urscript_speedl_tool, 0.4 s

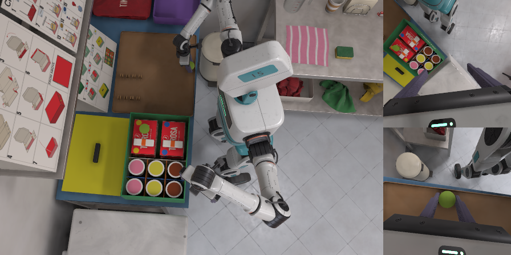R 42 1812 909, 21 98 -1, -6 0 -100, 50. L 63 1342 169, 0 100 0, 79 0 -61, 128. Base. Camera 1836, 3 96 29, 100 -3 0

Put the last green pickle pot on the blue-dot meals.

speedl(in_tool([0.018, 0.013, -0.095, 0.00, 0.00, 0.00]), a=5) # right
rq_move(162) # right
speedl(in_tool([0.000, 0.000, 0.000, 0.00, 0.00, 0.00]), a=5) # left
rq_move(0) # left
set_base([0.000, 0.000, 0.000])
